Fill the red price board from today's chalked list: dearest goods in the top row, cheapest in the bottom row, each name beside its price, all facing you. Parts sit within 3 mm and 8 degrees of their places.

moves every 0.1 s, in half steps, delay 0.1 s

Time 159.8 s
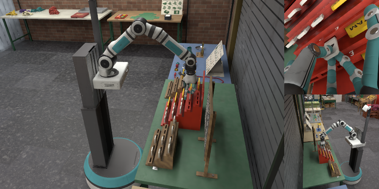C532 R576727611505600500597495476005t500490646i590471645m507509647r494509646l411471645e489608628

R497510500
R497510500
R497508500
R497508498
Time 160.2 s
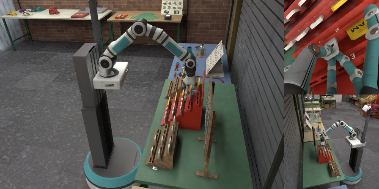C532 R576729611505600501597495476005t500490646i590471645m507509647r494509646l411471645e490609628

R498510499
R498510499
R497510500
R496506499
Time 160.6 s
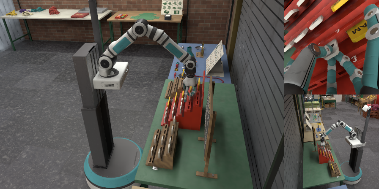C532 R576732611505600501597495476005t500490646i590471645m507509647r494509646l411471645e491610628

hold
R498500499
R498500499
hold
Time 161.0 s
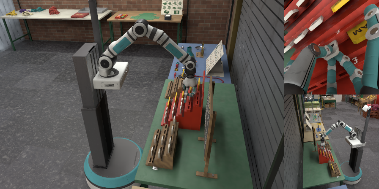C532 R576732611505600501597495476005t500490646i590471645m507509647r494509646l411471645e491611627

Rt500507496m497494496r503495497
Rt500501500m500499500r500499500
Rt500499500m500501500r500501500
Rm500501500r500501500
Rt500499499m501501499r499501499
hold
Rt500495500i502499499m503504500r497503500l498500499
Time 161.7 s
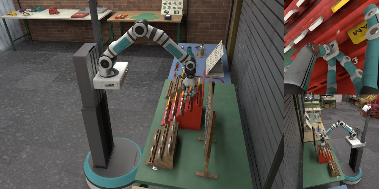C532 R576733611505600501597495476009t500488647i590471645m508511647r493511646l411471645e491611627

Rt500494500i512496493m503504500l488496494
Ri515495491l487496492
Rt500498500i515495490l487496492
R498490499i512496491l488496491
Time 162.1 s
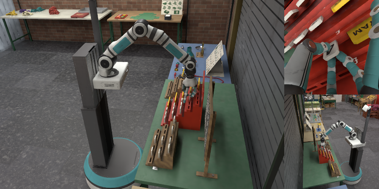C532 R576733611505600501597495476019t500482646i601467639m510514647r490513646l401468640e491611627

R498476499i509497493l490497492
R496464495i506498495l492497494
R491456488i503499497
R482464467
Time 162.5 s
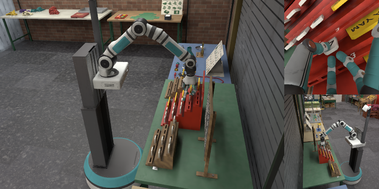C532 R576727610505600500597495476019t500482647i612464630m511515647r490514646l389464631e489609628

R467480436i502499498
R459496410l499500499
R455506400498500499500
R451512397i501500498
